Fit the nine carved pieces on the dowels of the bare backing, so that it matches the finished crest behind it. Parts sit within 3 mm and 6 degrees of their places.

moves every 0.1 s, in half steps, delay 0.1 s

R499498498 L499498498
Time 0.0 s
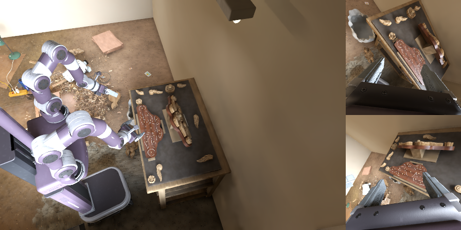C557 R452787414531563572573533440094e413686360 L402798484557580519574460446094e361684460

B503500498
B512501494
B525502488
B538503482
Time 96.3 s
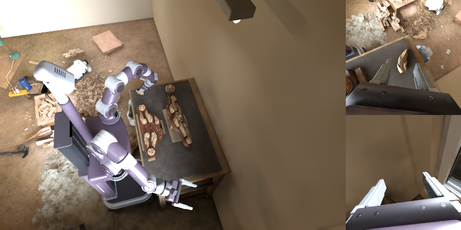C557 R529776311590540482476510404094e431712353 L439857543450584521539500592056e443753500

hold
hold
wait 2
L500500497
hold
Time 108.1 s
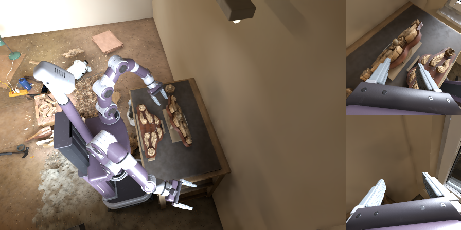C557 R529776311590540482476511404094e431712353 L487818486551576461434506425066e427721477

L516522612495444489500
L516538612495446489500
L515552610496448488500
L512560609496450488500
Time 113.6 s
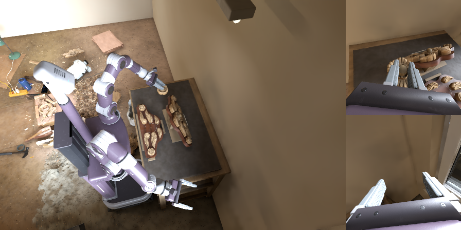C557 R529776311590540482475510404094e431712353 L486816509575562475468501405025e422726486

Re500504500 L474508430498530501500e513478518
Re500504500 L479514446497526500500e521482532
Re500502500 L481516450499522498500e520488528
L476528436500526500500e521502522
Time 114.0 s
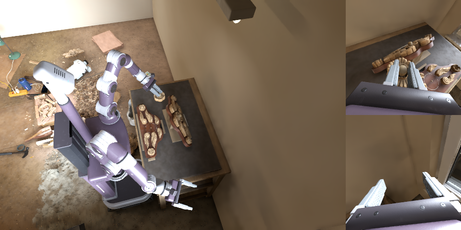C557 R529776311590540482476510404094e431713353 L481818496569562461451500413025e425722490

L466548416500534500500e526522523
L462562406500536500500e533536525
L462568406500534500500e540544525
L463572408500532500500e545552525
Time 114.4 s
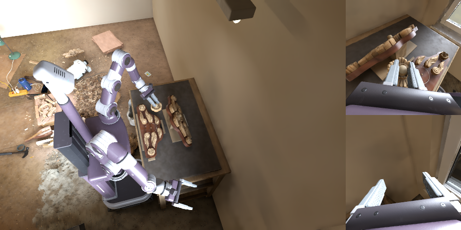C557 R529776311590540482476511404094e431712353 L474830478557561446431501428025e431728495

L462574406500530500500e550558521
L465564414501524502500
L468550425501520502500
L475534444500514500500
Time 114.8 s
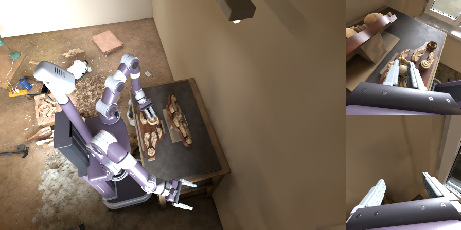C557 R529776311590540482476510404094e431713353 L468843461547562437420500440025e439737498

L483520463500508500500
L492508481
L495502494
hold
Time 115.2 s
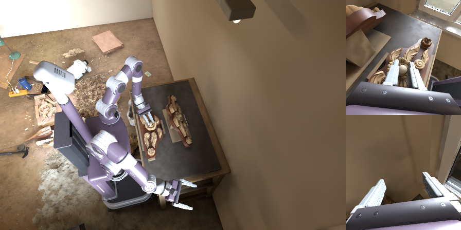C557 R529776311590540482476510404094e431712353 L465847454544562435417500445025e444743498

hold
hold
L499506498
L497514500500502500500
L497520500
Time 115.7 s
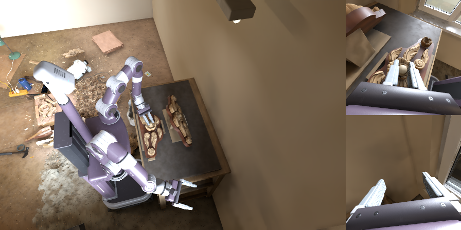C557 R529776311590540482476511404094e431712353 L465848454543562434416500445025e445745499

L497520500
L497514500
L497508500
hold
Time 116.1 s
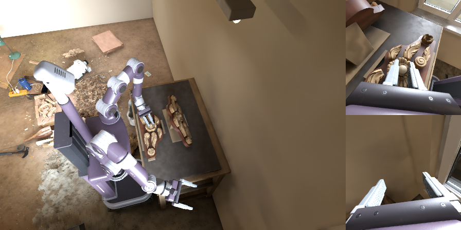C557 R529776311590540482476510404094e431712353 L465852454543562434416500445025e446748500

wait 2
L498500501
hold
L499502498
L499504498
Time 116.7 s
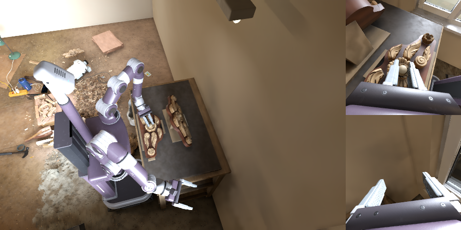C557 R529776311590540482476510404094e431712353 L465852455543562434416500445025e446749501

L500504497
L500504497
L499506498
L497506500500498500500
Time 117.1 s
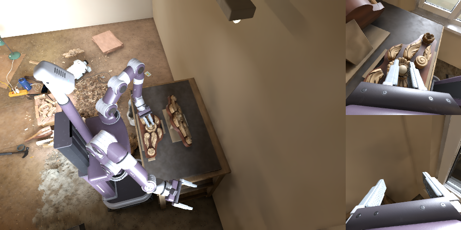C557 R529776311590540482476510404094e431712353 L465854454543562434416500445025e447750501

L497508500
L497510500
L497510500
L497508500
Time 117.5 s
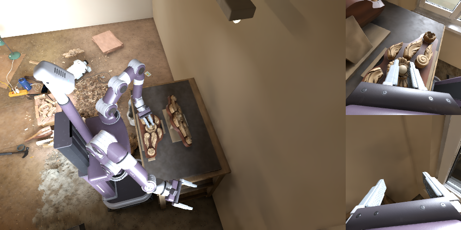C557 R529776311590540482476510404094e431712353 L465855454544561434417500444025e447752502

L499498498
hold
hold
hold
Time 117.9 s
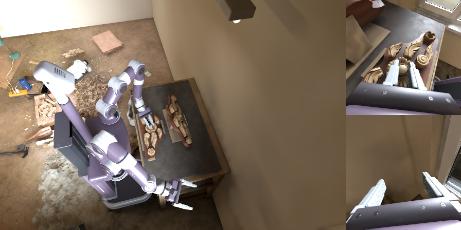C557 R529776311590540482476510404094e431713353 L465855454544562435417500445025e447752501

hold
L498498501
L498498501500500500510
L498498501500500500509
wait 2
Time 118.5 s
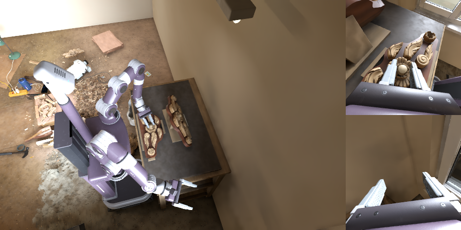C557 R529776311590540482476510404094e431712353 L465855454544562434417500445034e447752502

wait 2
L499488498
L497472500
L496452501
L493436507
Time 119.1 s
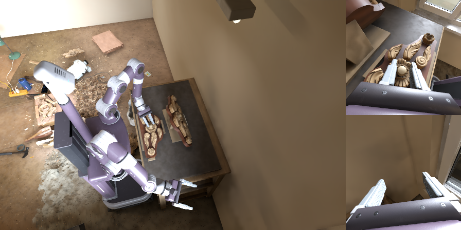C557 R529776311590540482476510404094e431712353 L465850455544562435417500444034e445746500

L478426531505502504500
L463424554511502509540
L453428568517500513540e411404455
L453434571519500513540e416416445
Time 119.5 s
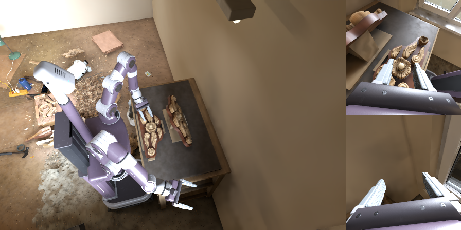C557 R529776311590540482476510404094e430713353 L458835464540569440417500445074e430727493

L458442562515500511520e432436450
L466452549511502509500
L477468534506502505500
L486480522
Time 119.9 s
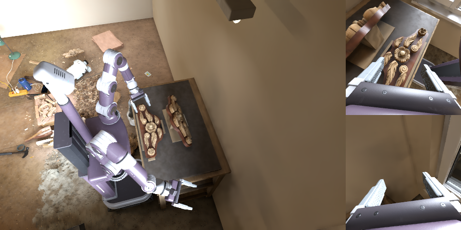C557 R529776311590540482476510404094e430713353 L451825475536576446417500445094e419717484

L493490510501500502500
hold
hold
hold
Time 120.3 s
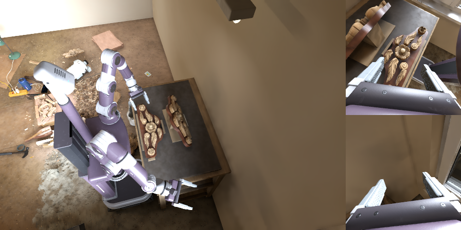C557 R529776311590540482476510404094e430713353 L450824476535577447417500445094e418716484

L500500500
L501500502
L501500502
L500500500
hold
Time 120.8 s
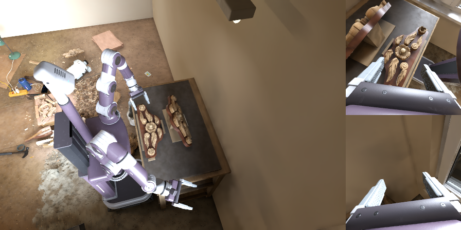C557 R529776311590540482476510404094e430713353 L451824476535577447417500445094e418716484

hold
hold
hold
hold
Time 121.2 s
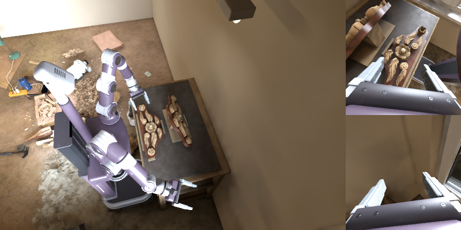C557 R529776311590540482476510404094e430713353 L451824476535577447417500445094e418716484

hold
hold
hold
hold
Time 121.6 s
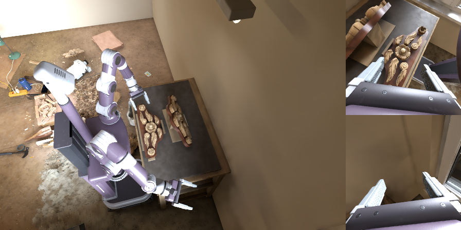C557 R529776311590540482476510404094e430713353 L451824476535577447417500445094e418716484

done
